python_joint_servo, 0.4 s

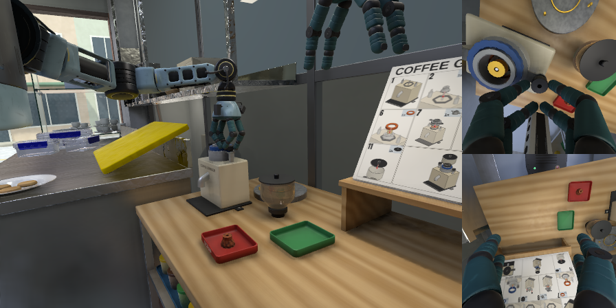R joints 98 12 -74 57 -93 109 136, 564 -78 389, 0 0 -100, 0 100 0, 112, tips 19 -66 131, 19 66 131, -19 66 131, -19 -66 131. L joints 69 55 -66 78 -100 97 -40, 524 359 206, -7 -4 -100, 49 -87 0, 26, tips 19 21 131, 19 -21 131, -19 -8 127, -19 9 127. Torso joints 738. Base. Camera 256 -387 324, 35 92 -18, 93 -36 -6
right.servo_j([1.716, 0.206, -1.296, 0.993, -1.619, 1.903, 2.370])
right.gripper.move(0.112)
right.move_thumb(0.019, -0.066, 0.131)
right.move_index(0.019, 0.066, 0.131)
right.move_middle(-0.019, 0.066, 0.131)
right.move_ring(-0.019, -0.066, 0.131)
left.servo_j([1.208, 0.955, -1.154, 1.355, -1.738, 1.689, -0.699])
left.gripper.move(0.026)
left.move_thumb(0.019, 0.021, 0.131)
left.move_index(0.019, -0.021, 0.131)
left.move_middle(-0.019, -0.008, 0.127)
left.move_ring(-0.019, 0.009, 0.127)
torso.move(0.738)
base.move(0.000, 0.000, 0.000)

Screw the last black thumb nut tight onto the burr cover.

right.servo_j([1.715, 0.206, -1.296, 0.994, -1.619, 1.903, 2.370])
left.servo_j([1.192, 0.950, -1.128, 1.350, -1.733, 1.618, 0.361])
left.gripper.move(0.031)
left.move_thumb(0.019, 0.024, 0.131)
left.move_index(0.019, -0.023, 0.131)
left.move_middle(-0.019, -0.023, 0.131)
left.move_ring(-0.019, 0.022, 0.130)
